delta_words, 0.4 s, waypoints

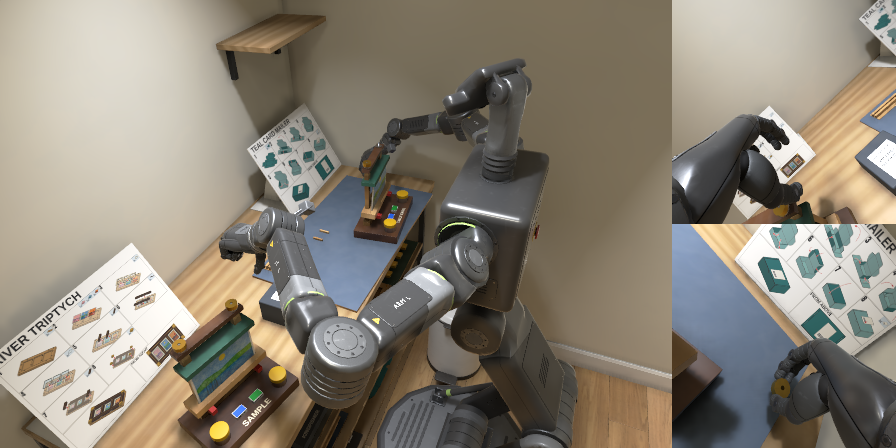R 74 964 1601, 1 100 0, -98 1 20, 20, tips 15 28 124, 24 62 124, 7 64 125, -10 41 58, -22 41 52. L -248 684 807, -21 96 16, 75 26 -60, 55, tips 15 -12 124, 24 -82 125, 7 -82 125, -10 -40 66, -22 -39 60. Base. Camera 1860, -4 59 80, 100 7 0

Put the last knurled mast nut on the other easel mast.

R right 8 up 108 near 46 tipnear 3 ccw 10 tipright 3 close 15t500510497i499497499m499494498r499502498l500501498 L right 1 near 1 tipaway 0 open 1t500500500i500500500m500499500l500500500 B500500500
